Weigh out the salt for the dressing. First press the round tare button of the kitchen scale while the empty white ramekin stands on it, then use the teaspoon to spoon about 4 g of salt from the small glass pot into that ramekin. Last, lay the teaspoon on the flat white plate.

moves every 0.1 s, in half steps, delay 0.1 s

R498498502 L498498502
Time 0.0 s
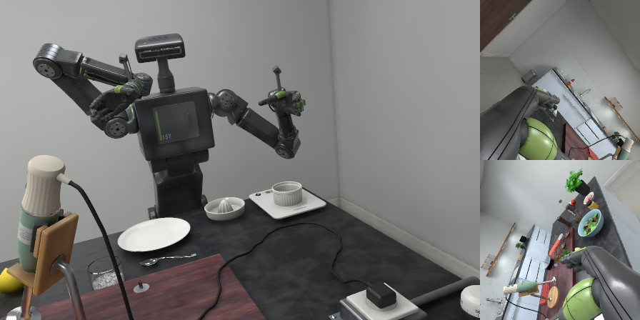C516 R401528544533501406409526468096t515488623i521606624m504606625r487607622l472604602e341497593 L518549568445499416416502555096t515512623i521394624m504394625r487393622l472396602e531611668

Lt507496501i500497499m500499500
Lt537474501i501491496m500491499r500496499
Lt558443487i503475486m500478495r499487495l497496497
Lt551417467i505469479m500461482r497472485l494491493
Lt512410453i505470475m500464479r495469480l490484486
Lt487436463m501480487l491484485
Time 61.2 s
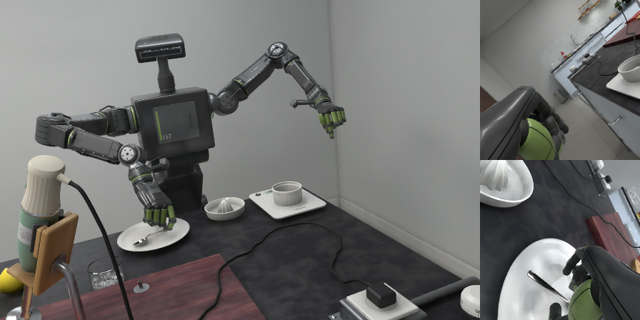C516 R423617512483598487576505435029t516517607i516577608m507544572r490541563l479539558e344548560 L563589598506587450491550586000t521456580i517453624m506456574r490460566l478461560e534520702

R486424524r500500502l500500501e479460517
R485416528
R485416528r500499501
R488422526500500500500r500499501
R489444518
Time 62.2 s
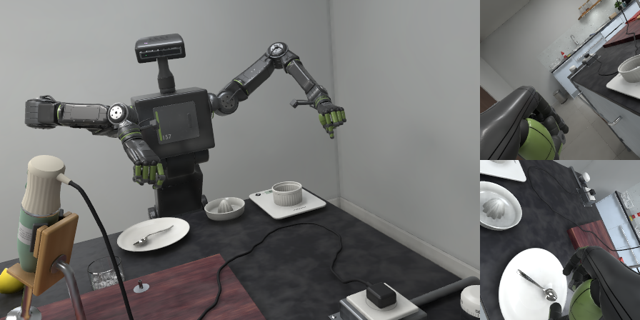C516 R419590521483598487576505435029t516517607i516577608m507544574r490540566l479539559e335535566 L563589598506587450491550586000t521456580i517453624m506456574r490460566l478461560e534520702

hold
hold
hold
hold
hold
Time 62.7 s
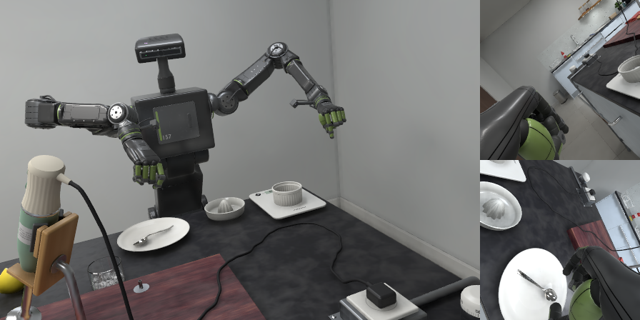C516 R419590521483598487576505435029t516517607i516577608m507544574r490540566l479539559e335535566 L563589598506587450491550586000t521456580i517453624m506456574r490460566l478461560e534520702

done
